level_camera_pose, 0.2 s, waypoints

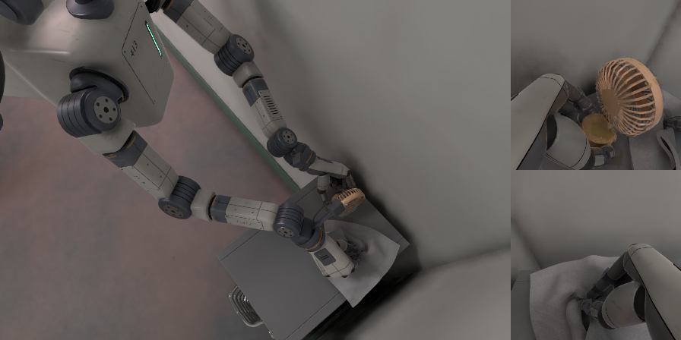R 186 840 122, 60 77 21, 34 0 -94, 0, tips 16 37 125, 17 52 126, 6 45 63, -10 43 56, -22 42 51. L 163 839 256, 24 64 -73, -96 7 -26, 25, tips 14 -18 124, 14 -71 125, 6 -45 62, -10 -43 56, -22 -42 51. Camera 855, -7 92 39, 100 7 0
R546710281560577521534500406000t500500500i500500500m500500500r500500500l500500500 L541710314524564427404507474025t500500500i500500500m500500500r500500500l500500500

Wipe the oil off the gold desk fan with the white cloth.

R548710283560577521534500406000t504540478i509463477 L541710314524564427404507474010t502476495i504524493r500501500
